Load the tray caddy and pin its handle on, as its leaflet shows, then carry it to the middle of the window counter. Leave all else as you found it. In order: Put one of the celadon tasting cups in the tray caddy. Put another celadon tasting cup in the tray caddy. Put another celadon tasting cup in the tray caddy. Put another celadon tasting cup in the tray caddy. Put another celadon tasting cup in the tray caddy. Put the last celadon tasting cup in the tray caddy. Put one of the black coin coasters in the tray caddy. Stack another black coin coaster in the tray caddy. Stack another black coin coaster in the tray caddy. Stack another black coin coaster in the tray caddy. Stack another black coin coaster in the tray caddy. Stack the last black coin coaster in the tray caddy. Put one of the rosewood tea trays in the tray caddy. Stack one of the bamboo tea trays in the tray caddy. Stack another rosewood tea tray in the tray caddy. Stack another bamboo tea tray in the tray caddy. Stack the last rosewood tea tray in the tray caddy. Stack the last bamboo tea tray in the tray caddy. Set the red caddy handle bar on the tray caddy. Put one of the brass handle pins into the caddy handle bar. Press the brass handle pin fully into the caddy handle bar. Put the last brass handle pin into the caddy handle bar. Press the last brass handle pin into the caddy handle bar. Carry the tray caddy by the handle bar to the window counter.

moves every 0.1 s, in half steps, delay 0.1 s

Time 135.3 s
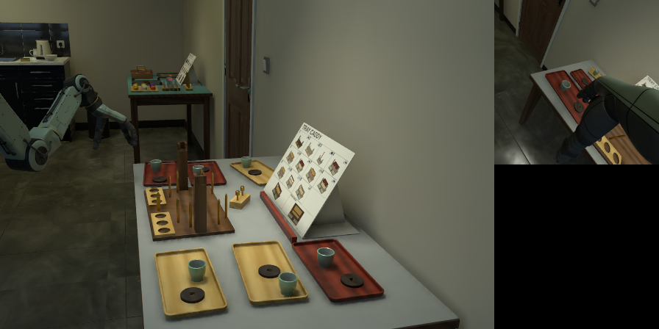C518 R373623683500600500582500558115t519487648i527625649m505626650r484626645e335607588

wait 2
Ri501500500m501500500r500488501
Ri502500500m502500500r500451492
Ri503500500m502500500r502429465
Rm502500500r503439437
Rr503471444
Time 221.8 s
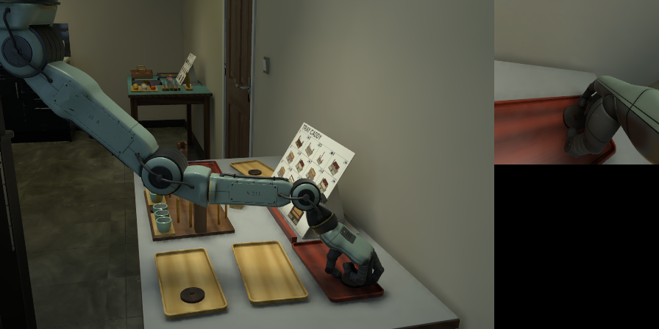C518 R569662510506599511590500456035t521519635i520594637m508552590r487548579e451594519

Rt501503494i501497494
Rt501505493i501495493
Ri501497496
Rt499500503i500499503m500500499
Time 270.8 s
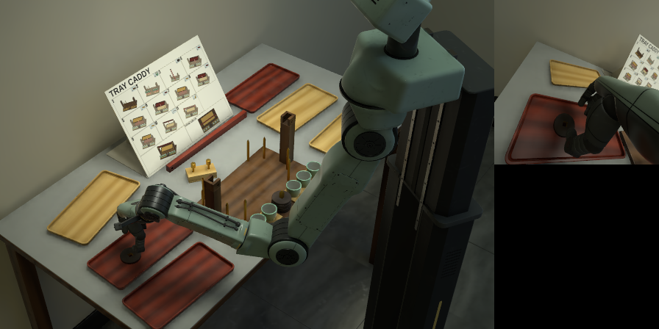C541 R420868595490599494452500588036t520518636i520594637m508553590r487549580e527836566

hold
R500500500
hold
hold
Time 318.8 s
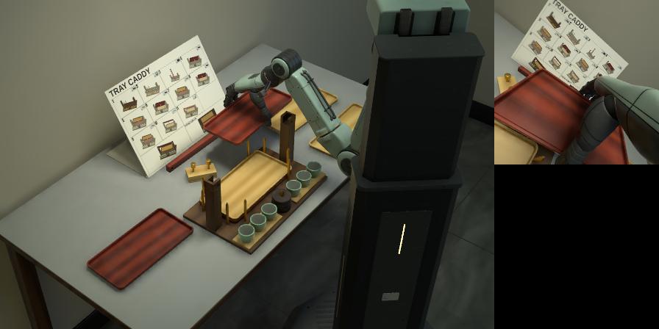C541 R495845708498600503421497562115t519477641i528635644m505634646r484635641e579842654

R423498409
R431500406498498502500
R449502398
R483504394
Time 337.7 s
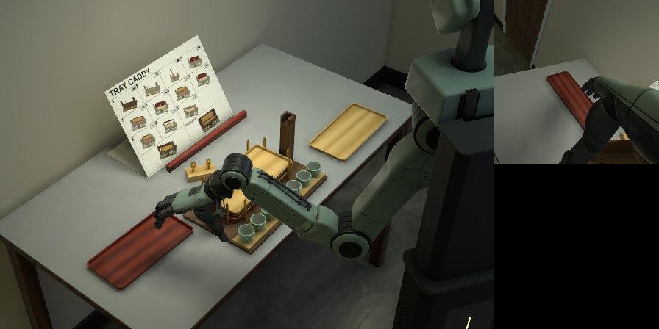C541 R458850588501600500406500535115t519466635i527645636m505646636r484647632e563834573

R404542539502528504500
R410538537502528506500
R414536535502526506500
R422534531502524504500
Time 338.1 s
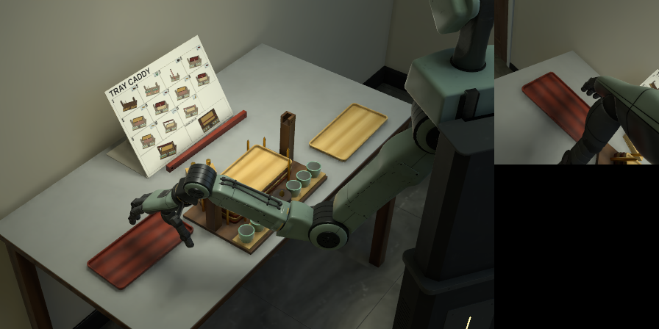C541 R438859596500600500416500553115t519466635i527645636m505646636r484647632e548826574

R428532530502522504500
R446532522502516504500
R470530512502508504500
R488524504
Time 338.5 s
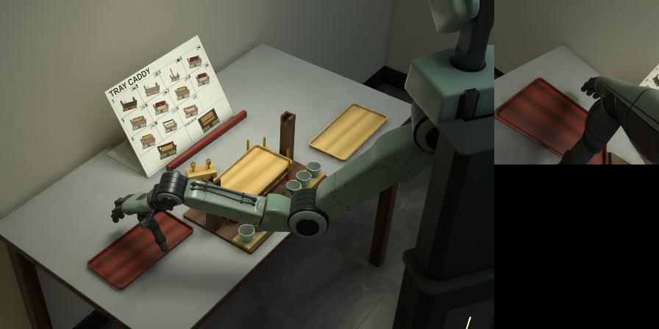C541 R426866601499600501422499563115t519466635i527645636m505646636r484647632e538818575

R498510502502502502500
hold
hold
hold
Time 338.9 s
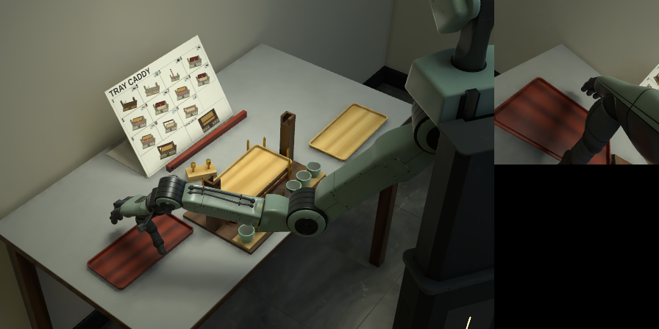C541 R425868601498600502423498564115t519466635i527645636m505646636r484647632e538818575

R500530500500500502500
R500556500
R502556500
R500540500
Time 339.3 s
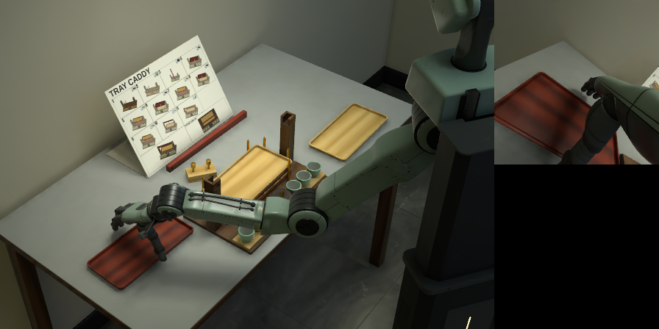C541 R425877601498600502423497564115t519466635i527645636m505646636r484647632e538819575

R502522500
hold
hold
Rt500502501i500498502m500498502r500497502
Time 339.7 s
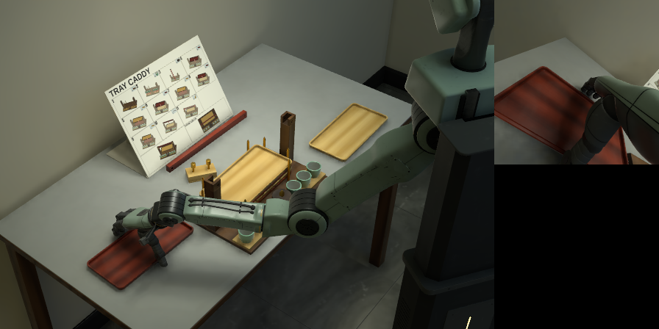C541 R426879601498600502423497564115t519466635i527645636m505646636r484647632e539819575

Rt500506503i500494505m500494505r500494505
Rt500509505i500491507m500491507r500491507
Rt500511506i500489507m500489507r500489508
Rt500508505i500489507m500489507r500489507
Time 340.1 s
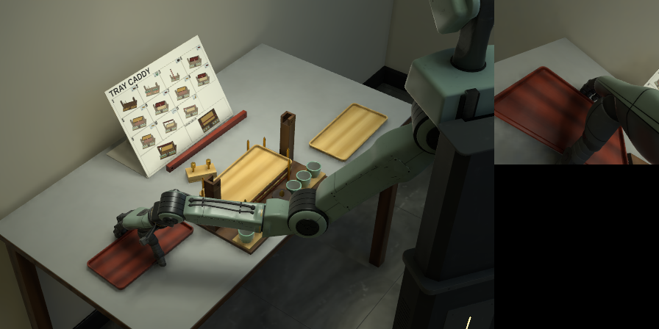C541 R426879601498600502423497564115t519473639i527638642m506638643r484638639e539819575

Rt500498500i500499500m500489506r500488506
Rt500498498i500496501m500499499r500497501
Rt500507502i500494501m500499498r500497501
Rt500516506i500489504m500496499r500496501
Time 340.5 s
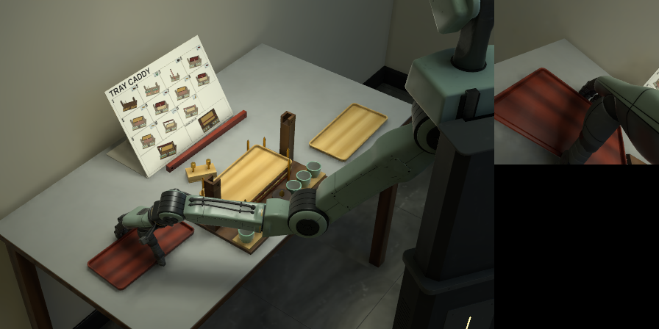C541 R425879601497600502423496564115t520472639i527634643m506634645r484633642e539819575

Rt500516506i500489504m500494501
Rt500517505i500485506m500491503r500494502
Rt500518505i500483506m500490503
Rr500494502
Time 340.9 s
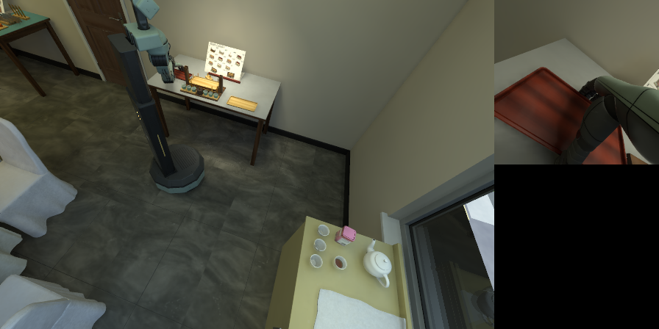C553 R343824780501600503534497594115t520475641i527634644m505633646r484633642e356764664

Rr500493502
hold
R500500500
R502482501
R506458500t497516504
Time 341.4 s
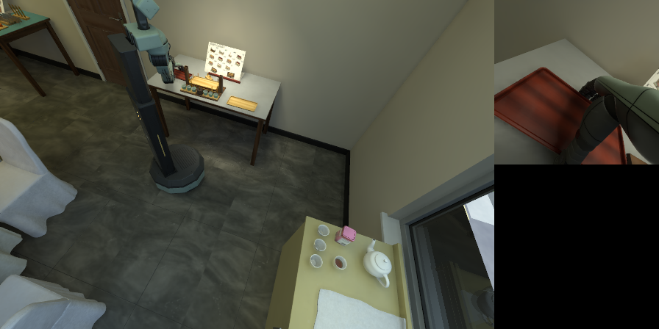C553 R343823780501600503534497594115t522476641i527634644m505632646r483632643e356764664

R523434500500500500500
R542420496
R555410495t495516504r501493502
R567406492498498499500
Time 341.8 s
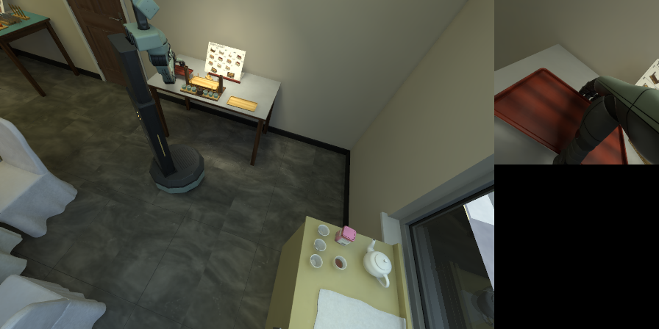C553 R351806779501600504534496594115t522476641i527634644m505632646r484632642e360765664

R581414489498498499500
R595430486t494515503m501490502
R607454481
R614476478500498500500
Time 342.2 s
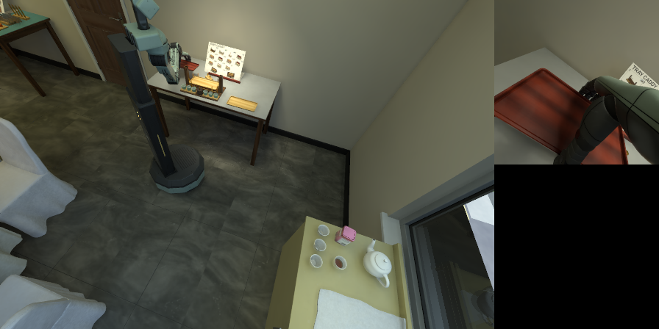C553 R371791776501600503533497594115t521476641i527634644m506633646r484633642e369766664

R618490475
R616494474
R616498474498500499500
R616498474
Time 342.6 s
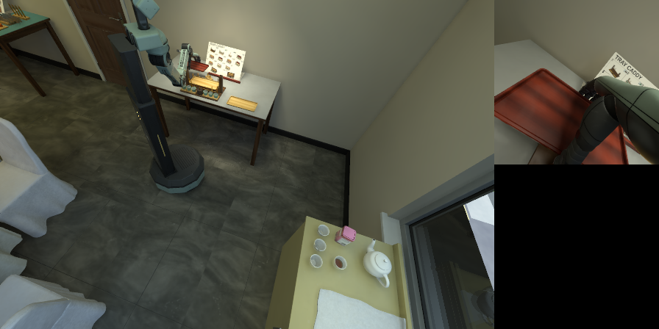C553 R397790771500600503532497595115t520476641i527634644m506633646r484633642e381768661

R618498475
R615498472500498500500
R606500455t495513503m500489502r501492502
R589502437501500498500
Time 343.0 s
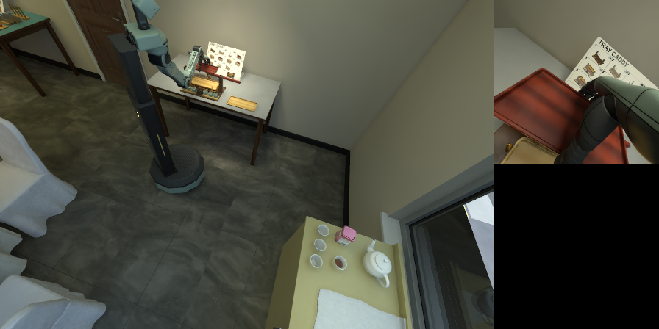C553 R423790763500600503531497595115t520476641i527634644m506633646r484633642e392769657

R546508410
R505510393498498499500
R478512392498498499500
R466512400
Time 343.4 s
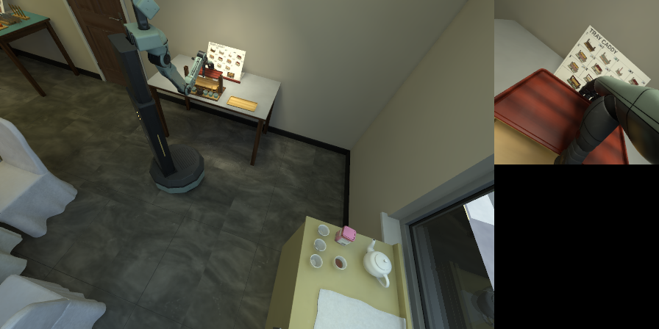C553 R427792741501600504530496595115t520476641i527634644m506633646r484633642e391778641

R473518428
R485522460
R493514485
hold
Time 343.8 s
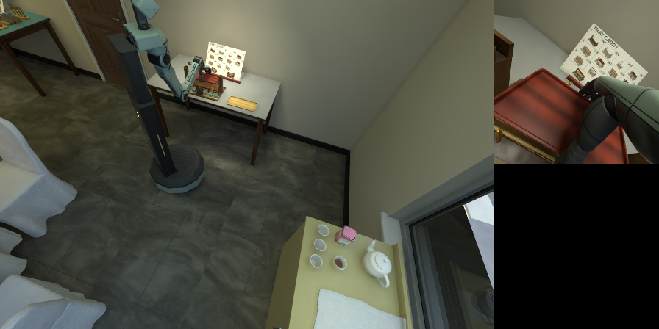C553 R423796731501600503530496595115t520476641i527634644m506632646r484633642e386783631

R498500499t494512503i500484505r501491503
hold
R500500500500498500500
R501506503503496503500
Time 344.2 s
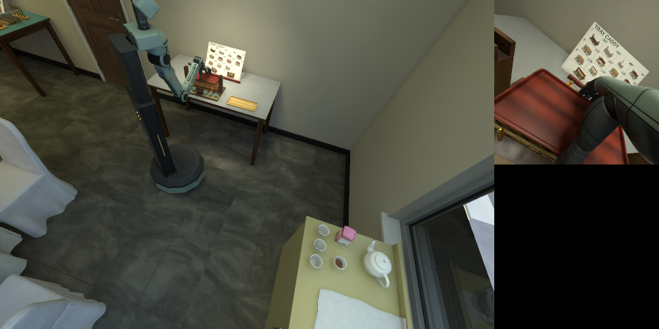C553 R423796731501600503529497596115t519475641i528634645m506632646r484632643e387783631

R503514503504496506500
R502522501
R500526500
R500532500
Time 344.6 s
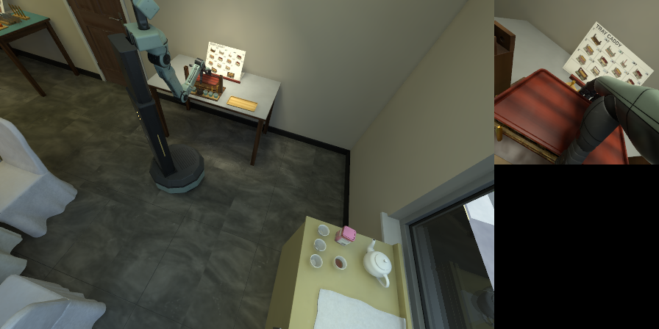C553 R423801731498600505527496596115t519475641i528634645m506632646r484632643e386783629

R500534500t496512503m501489503r500490503
R501532498
R501522498
R498510499502500501500
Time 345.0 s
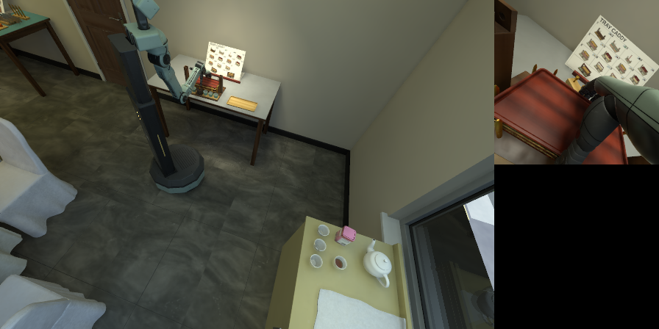C553 R423808731498600505528496596115t519475641i528633645m506632647r484632643e385784627

R498502499
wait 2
Rt500506502i500492503m500495501r500495502
Rt500501500i500500501m500500501r500500501
Rt500499500i500501500m500501500r500501500
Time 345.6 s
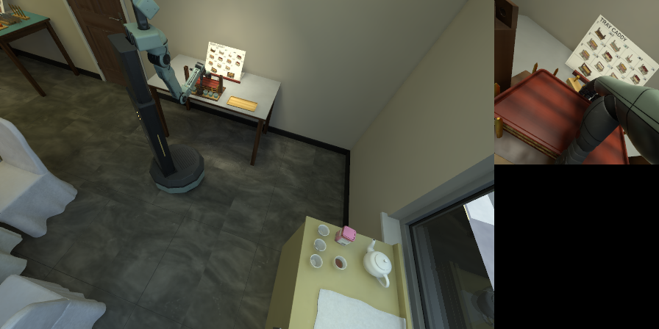C553 R423808731498600505528495596115t520475641i528634645m506632647r484633643e385784626

R500502500t499499499i500500499m500500499r500500499
Rt498499499i500500499m500500499r500500499
Rt499499499m500501499r500501499
Rt499496497i500505496m500505496r500505497
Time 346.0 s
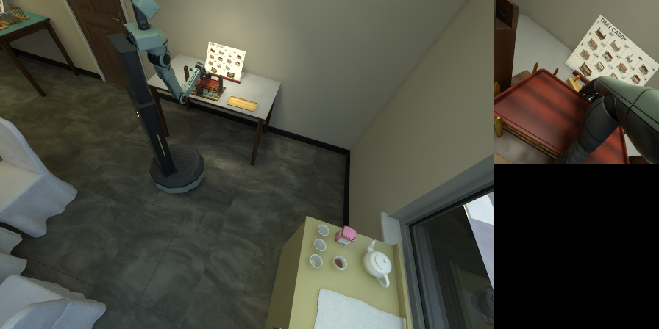C553 R423809731498600505528496596115t520472640i528636643m506634646r484634642e385785626

Rt501494496i500507494m500510492r500511492
Rt500495496i500506495m500507494r500507494
Rt500500499i500502498
R500484500t500503502
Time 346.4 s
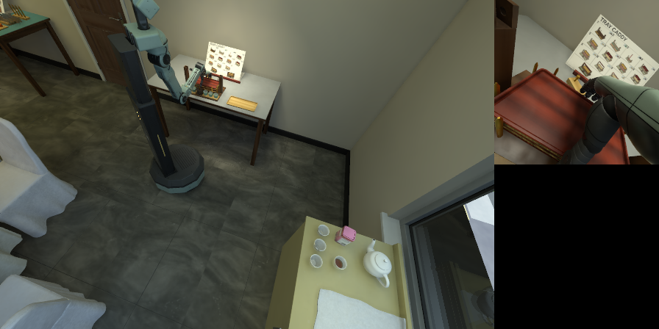C553 R423809731498600505528495596115t519467636i528642638m506642639r484643635e385785626

R503456499t501503502
R511440493
R526440486
R551450472t500496498i500504497m499504497r500504497
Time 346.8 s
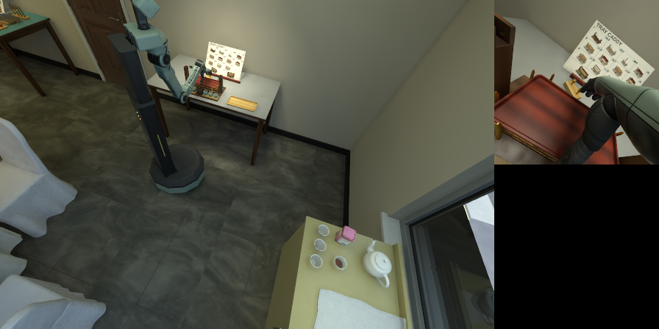C553 R425799730498600506528495596115t520470638i528642638m506642639r484643635e388783629

R580460455498500499500
R598466442t500497498r500503497
R605468438
R605476438498500499500
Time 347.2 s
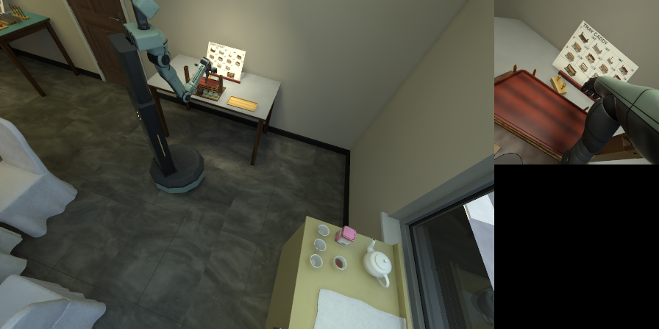C553 R443790719498600506528495596115t520467636i528645635m505646637r484646632e397781630

R607486439496502499500
R607498439
R607508439
R605522438
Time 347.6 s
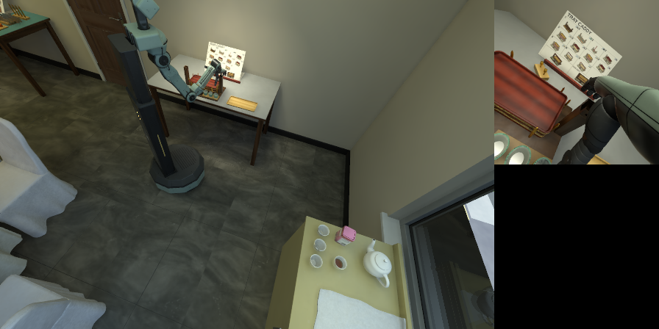C553 R468788706498600504528496596115t519467636i528646635m505646637r484646632e409778627

R603534440499500497500
R600540441
R600544443499502497500
R600546443
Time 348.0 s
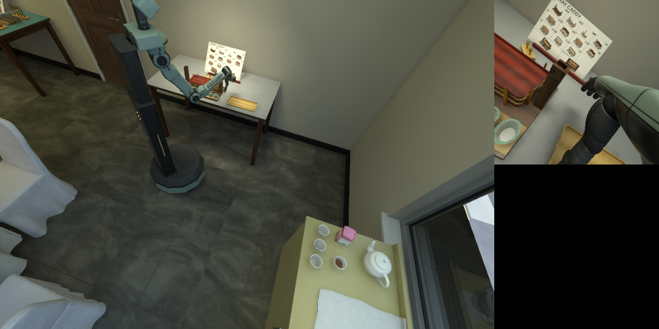C553 R491796692499600504528497596115t519467636i528646635m505646637r484646632e420774623

R600546443499502497500
R596544446
R589542447
R568540459498502495500
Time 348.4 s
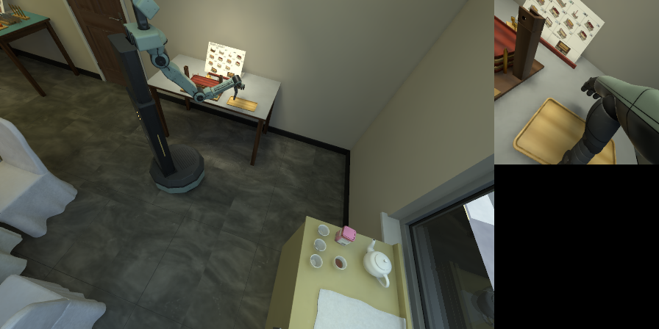C553 R513806679499600503529497596115t519467636i528646635m505646637r484646632e432767619

R538538478
R515528495499500497500
R502512501
hold
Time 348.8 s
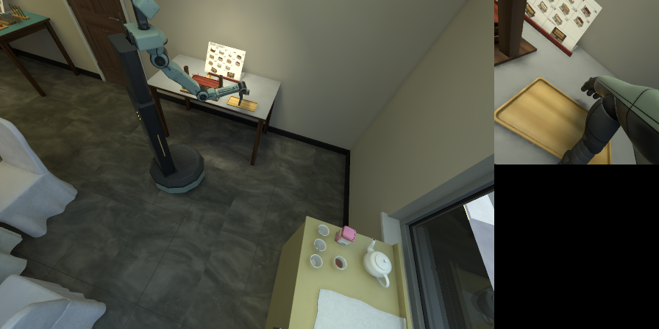C553 R521813675500600502529498596115t519467636i528646635m505646637r484646632e435765618

hold
hold
hold
R501500503
hold
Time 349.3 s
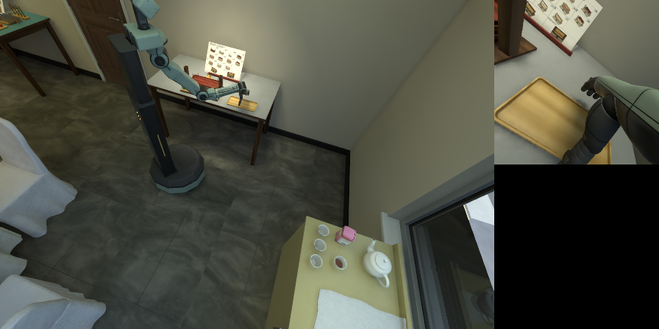C553 R520813675500600502529498596115t519467636i528646635m505646637r484646632e434765618

hold
hold
R500528500
R501556503501502498500
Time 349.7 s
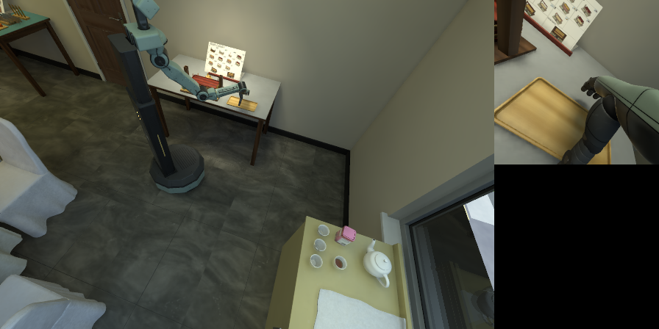C553 R521815675500600502529498596115t519467636i528646635m505646636r484646632e435765618

R501554503
R500538500
R498520499
hold
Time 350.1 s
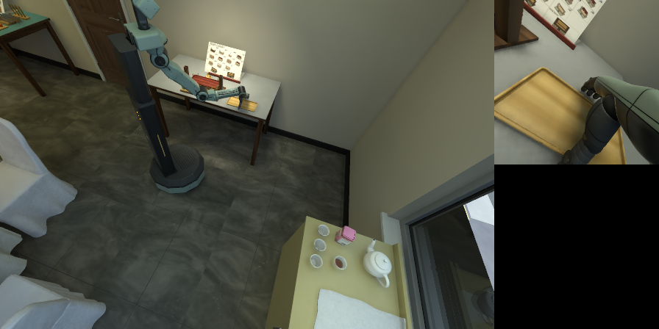C553 R521825675501600502530497595115t519467636i528646635m505646636r484646632e434766618

R500498500
Rt500502501i500498502m500497502r500498501
Rt500506503i500495504m500494504r500495504
Rt500509506i500491507m500491507r500492507
Rt500511507i500489508m500489508r500490508
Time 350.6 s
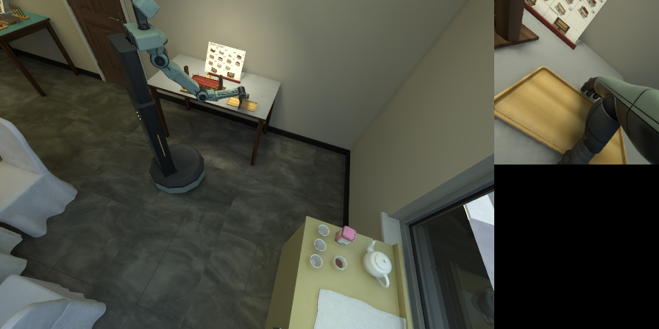C553 R521824675501600503530497595115t519470638i528643638m505642639r484643634e434766618

Ri500489508m500489508r500489508
Rt500498500i500495504r500488507
Rt500500498i499494501m500498498r500497501
Rt500510502i499491501m500499497r500496501
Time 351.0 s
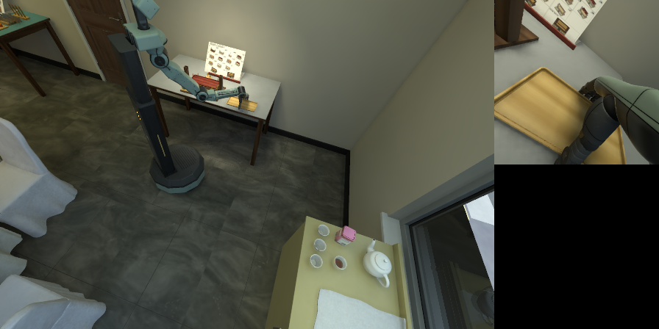C553 R521824675502600503530497595115t520472640i528636645m505633647r483633643e434766618

Rt500520506i500490502m500498498r500500499
Rr501498500
Rt500520506i500486505m500492503
Rt499518505
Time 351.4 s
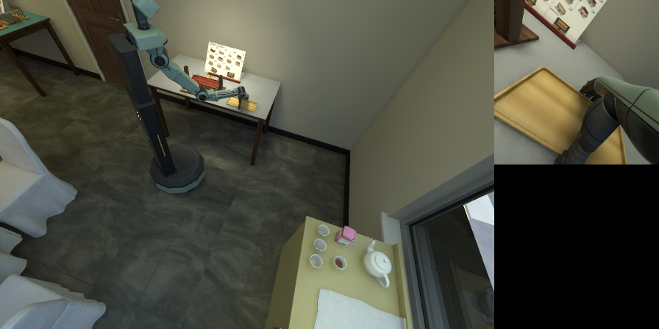C553 R521824675501600502530497595115t520476641i527635643m505634644r484634641e434766618

Rr500498501
R500498500
R498480499
R494456500
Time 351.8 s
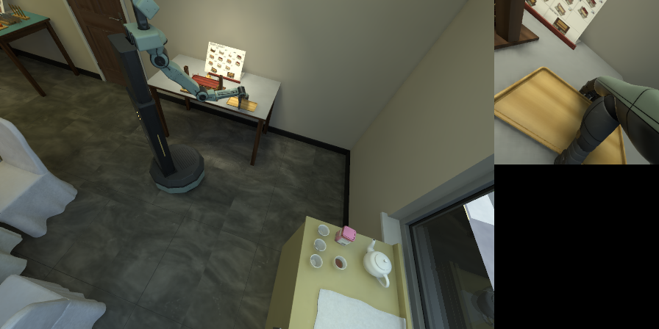C553 R521823675501600503530497595115t520476641i527635643m505634645r484635641e433766618

R475436497
R456424492
R444418490
R440414491t498518505m501492502r500497501
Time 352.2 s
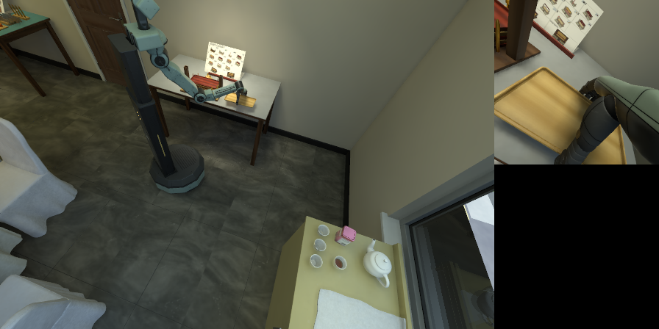C553 R512806674502600503530497595115t520477641i527635643m505634645r484635641e427771617

R427420495
R413428498
R399448508
R389472517
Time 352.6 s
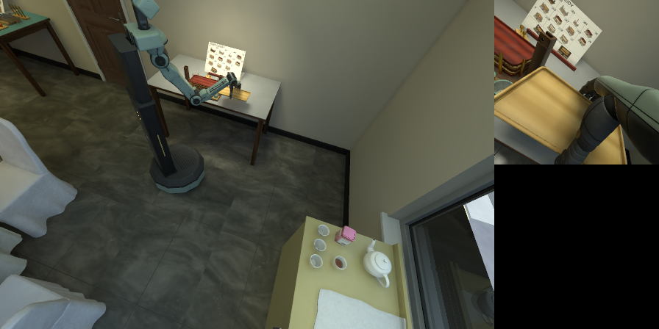C553 R494791673503600503530496595115t520477641i527635643m505634645r484635641e417777616

R383490523
R382498525
R382500527
R382500527
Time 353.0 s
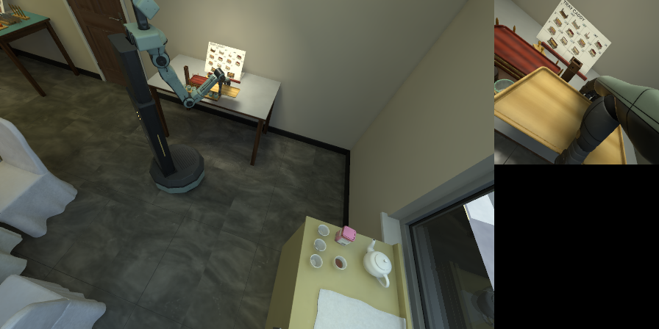C553 R467790679502600503530497595115t520477641i527635643m505634645r484635641e400784614

R384500526
R384500526t497519505i500485505
R384500526
R384500526
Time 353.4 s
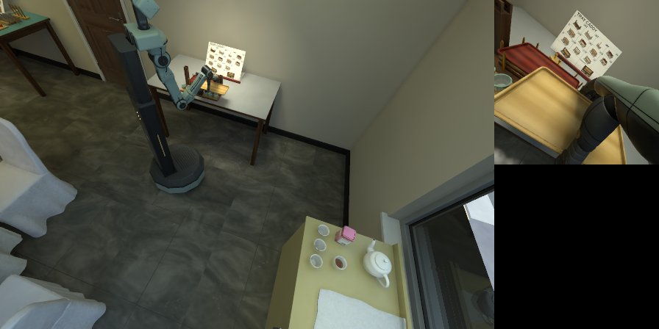C553 R441790685502600502530497595115t519477641i528635643m505634645r484635641e384788610

R385500528
R390500532
R418502555
R451506587
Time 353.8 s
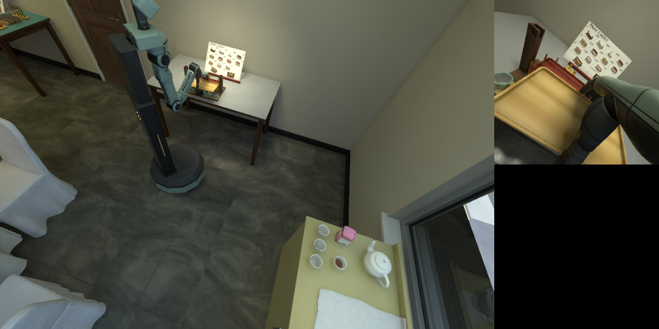C553 R418790693502600502530497595115t519477641i528635643m506634645r484635641e376789607

R489510607
R516512614
R529510613
R531508607t499519505i500485505m499493501r500498500
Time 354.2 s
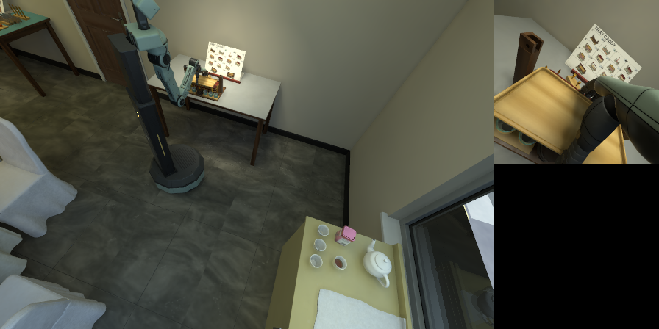C553 R419793717501600501530498595115t519477641i528635643m506634645r484635641e383786623

R526510582
R518516551
R510512525
R506504506
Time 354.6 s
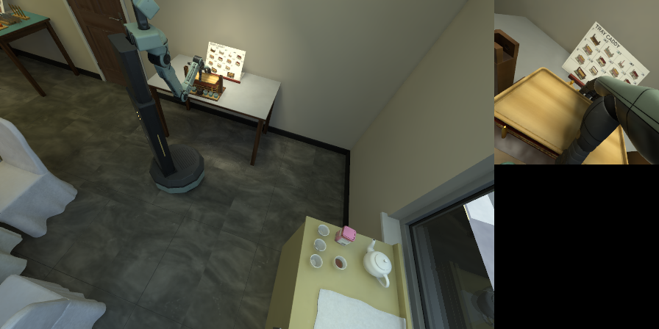C553 R422796731501600502530498596115t519477642i528635643m505634645r484635640e386783632

R504500499502500501500
R503498499502500501500
hold
R504506501502500501500
